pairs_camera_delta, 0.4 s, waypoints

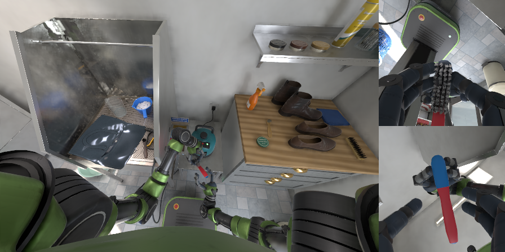R 78 277 748, -41 -90 -14, -84 44 -31, 55, tips 0 -37 145, 12 36 146, -12 35 146. L 38 214 771, 6 84 54, 92 -25 29, 16, tips 0 18 144, 12 -15 147, -12 -15 146. Base. Head 5 55. Camera 1655, 0 -57 -82

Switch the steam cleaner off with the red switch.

R: position x=+0 y=+0 z=+0 rotation rx=+0.1 ry=-0.1 rz=+0.0 grip=+1 index index_x=+0 index_y=+0 index_z=+0 middle middle_x=+0 middle_y=+0 middle_z=+0 | L: position x=+0 y=+0 z=+0 rotation rx=+0.0 ry=+0.0 rz=+0.0 grip=-15 thumb thumb_x=+0 thumb_y=-19 thumb_z=-8 index index_x=+0 index_y=+16 index_z=-7 middle middle_x=+0 middle_y=+16 middle_z=-7 | base forward=+0 left=+0 turn_left=+0.0 | head pan=-0.1 tilt=+0.0
